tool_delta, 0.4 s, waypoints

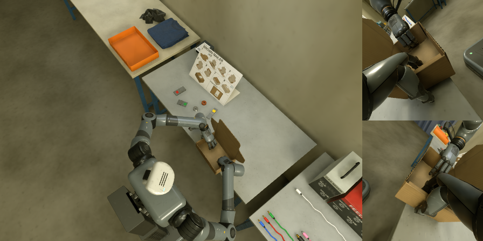R 230 1611 494, 1 100 0, -49 0 87, 22, tips 17 18 125, 24 56 119, 6 57 118, -14 66 123. L 137 1620 674, 2 100 -1, -59 2 81, 83, tips 17 3 123, 28 -96 125, 6 -97 124, -17 -97 121. Base. Camera 2438, -3 88 47, 100 3 0

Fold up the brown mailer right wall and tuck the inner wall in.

R500498502500501500478t504526493i499489494m500489493r501483493 L500501501499500500501t500501500i500501500m500502501r500500500 B500500499
